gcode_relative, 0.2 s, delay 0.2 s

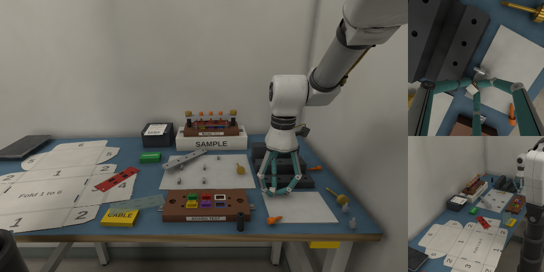R 337 -571 12, 0 0 -100, -100 -1 0, 16, tips 0 -17 199, 7 4 197, -14 10 199. Base. Camera -220 -435 435, 91 11 -41, 10 -99 -4

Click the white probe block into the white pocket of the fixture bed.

G91 G1 X-3.4 Y5.0 Z11.0 A-2.4 B0.8 C0.0 S0.8
M100 (thumb) 0.0 -3.6 0.8
M100 (index) 3.6 2.2 2.2
M100 (middle) -3.4 0.9 1.5
